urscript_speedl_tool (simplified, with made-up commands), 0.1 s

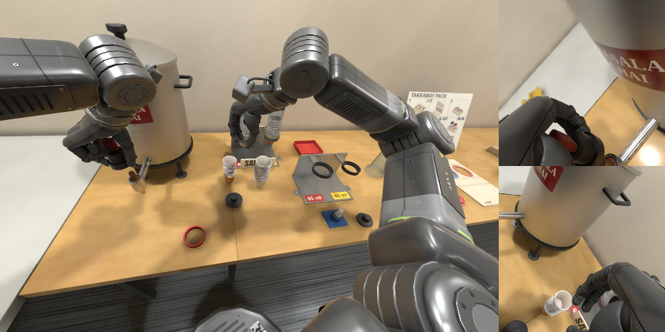R 7 253 354, -1 100 0, -65 0 76, 24, tips 15 27 124, 24 66 126, 6 66 125, -10 40 67, -21 39 59. L -275 283 282, 0 100 0, 99 0 -12, 36, tips 15 -20 124, 24 -71 125, 7 -71 125, -10 -42 56, -22 -41 51. Head -32 36. Camera 498, 6 70 71, 100 -9 0

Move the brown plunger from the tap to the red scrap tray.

right: speedl(in_tool([0.085, 0.044, 0.006, 0.00, 0.00, 0.00]), a=5)
right: rq_move(192)
right: set_thumb([0.000, 0.000, 0.000])
right: set_index([0.000, 0.000, 0.000])
right: set_middle([0.000, 0.000, 0.000])
right: set_ring([0.000, 0.000, 0.000])
right: set_little([0.000, 0.000, 0.000])
left: speedl(in_tool([-0.058, -0.145, -0.001, 0.01, 0.03, 0.62]), a=5)
left: rq_move(199)
left: set_thumb([0.000, 0.000, 0.000])
left: set_index([0.000, 0.000, 0.000])
left: set_middle([0.000, 0.000, 0.000])
left: set_ring([0.000, 0.000, 0.000])
left: set_little([0.000, 0.000, 0.000])
set_head([0.00, 0.00])
